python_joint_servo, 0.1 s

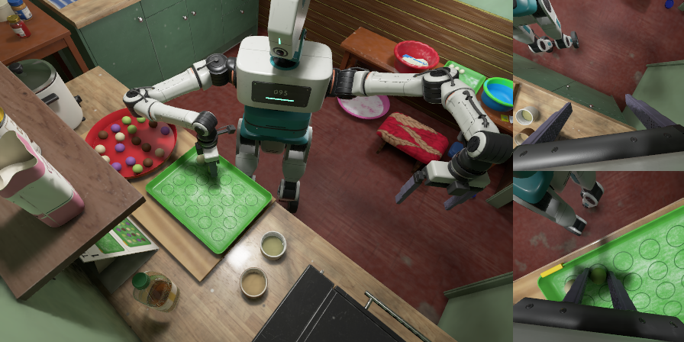R joints 76 58 -68 130 -89 102 -41, 340 -223 52, 0 0 -100, 92 38 0, 44. L joints 139 45 -131 59 119 -104 5, 499 441 271, 0 0 -100, 0 100 0, 128. Torso joints 367. Base. Camera 918 -14 989, -53 -4 -85, -12 99 4
right.servo_j([1.334, 1.013, -1.194, 2.277, -1.552, 1.783, -0.718])
right.gripper.move(0.044)
left.servo_j([2.427, 0.790, -2.290, 1.033, 2.079, -1.821, 0.094])
left.gripper.move(0.128)
torso.move(0.367)
base.move(0.000, 0.000, 0.000)

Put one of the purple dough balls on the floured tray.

right.servo_j([1.353, 1.009, -1.181, 2.274, -1.526, 1.800, -0.713])
left.servo_j([2.427, 0.791, -2.290, 1.034, 2.078, -1.820, 0.094])
